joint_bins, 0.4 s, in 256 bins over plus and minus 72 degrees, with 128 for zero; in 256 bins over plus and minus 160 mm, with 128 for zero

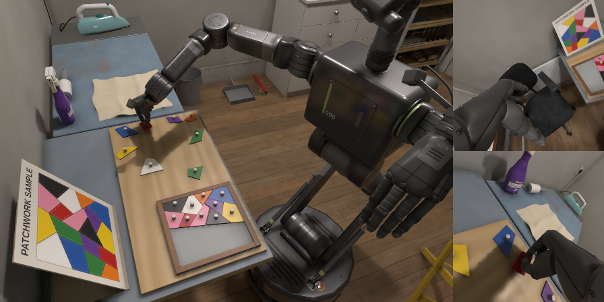R joints 102 68 -116 89 57 -82 108, 475 -545 49, 0 0 -100, 17 -99 0, 1, tips 15 34 125, 16 56 127, 7 44 67, -10 41 60, -22 41 54. L joints 121 62 -68 113 92 -105 50, 389 280 397, 0 0 -100, -100 0 0, 96, tips 15 12 123, 21 -106 124, 4 -106 125, -13 -107 122, -28 -104 102. Torso joints 280. Camera 810 354 819, -45 -55 -71, -80 60 5

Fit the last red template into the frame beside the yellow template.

132 125 128 146 127 121 132 0 128 128 128 128 128 128 128 128 128 128 128 128 128 128 128 127 128 128 128 128 129 128 255 128 128 128 128 128 128 128 128 128 128 128 128 128 128 128 130
